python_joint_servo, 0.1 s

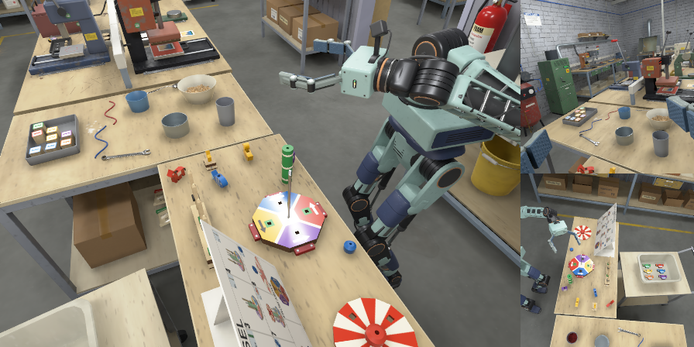R joints -103 100 -113 118 34 45 -139, 483 114 431, 67 -73 -7, -73 -68 12, 138. Torso joints 428. Base. Camera 703 781 743, -13 -72 -68, -98 21 -3
arm.servo_j([-1.806, 1.746, -1.974, 2.053, 0.599, 0.783, -2.431])
arm.gripper.move(0.138)
torso.move(0.428)
base.move(0.000, 0.000, 0.000)

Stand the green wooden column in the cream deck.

arm.servo_j([-1.804, 1.743, -1.972, 2.054, 0.601, 0.779, -2.433])
base.move(-0.050, 0.011, 0.076)
